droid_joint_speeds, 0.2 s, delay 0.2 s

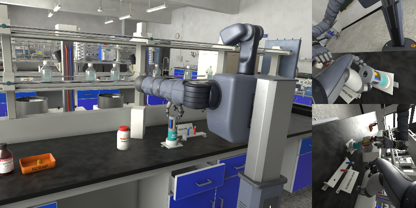R joints 64 58 -64 104 97 -50 -74, 572 -187 1008, 57 9 -82, -14 99 1, 34, tips 15 13 124, 15 81 125, 6 44 74, -10 40 66, -22 39 59. L joints 92 25 -98 69 131 -83 -92, 537 80 994, 0 0 -100, 65 76 0, 55, tips 15 -10 124, 24 -81 126, 6 -80 125, -10 -40 66, -21 -39 59. Torso joints 716. Base. Camera -737 733 1372, 90 -37 -21, -37 -93 5

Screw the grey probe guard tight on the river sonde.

[0.01, 0.01, 0.00, 0.01, 0.00, -0.01, 0.01, 0.65, 0.000, 0.000, 0.000, 0.000, 0.000, 0.000, 0.000, 0.000, 0.000, 0.000, 0.000, 0.000, 0.000, 0.000, 0.000, 0.00, -0.31, -0.04, -0.38, -0.04, -0.56, -0.79, 0.65, 0.004, -0.038, -0.026, -0.001, 0.021, -0.010, 0.002, 0.019, -0.007, 0.000, 0.000, -0.008, 0.004, -0.005, -0.012, 0.001, 0.000, 0.000, 0.00]
